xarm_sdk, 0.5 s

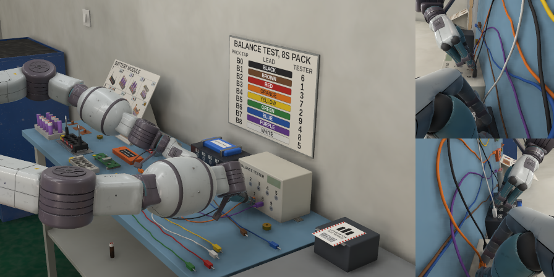R 946 -482 38, 79 3 -62, 1 100 7, 0, tips 22 45 153, 24 71 155, 9 55 79. L 949 -261 34, 79 -5 -62, -1 100 -9, 5, tips 19 -40 152, 28 -76 157, 8 -54 92. Base. Camera -26 -1702 763, 53 78 -32, 83 -56 0
right.set_servo_cartesian([946.2, -482.1, 38.2, 173.4, 51.7, 174.1])
right.set_gripper_position(0)
right.move_thumb(21.5, 45.1, 153.0)
right.move_index(24.4, 71.0, 154.5)
right.move_middle(8.9, 54.9, 79.0)
left.set_servo_cartesian([949.0, -260.9, 34.1, -171.4, 51.5, -173.0])
left.set_gripper_position(38)
left.move_thumb(18.9, -39.7, 152.2)
left.move_index(28.1, -76.3, 156.8)
left.move_middle(8.1, -54.5, 92.2)
base.move(0.0, 0.0, 0.0)

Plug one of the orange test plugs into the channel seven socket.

right.set_servo_cartesian([945.1, -481.9, 39.2, 173.5, 51.8, 174.2])
right.move_thumb(24.2, 67.3, 144.3)
right.move_index(28.1, 49.8, 145.9)
right.move_middle(8.9, 54.9, 78.9)
left.set_servo_cartesian([941.8, -261.7, 36.4, -171.5, 51.4, -173.8])
left.set_gripper_position(46)
left.move_thumb(21.1, -38.9, 152.4)
left.move_index(23.8, -76.9, 154.8)
left.move_middle(8.1, -54.6, 92.7)
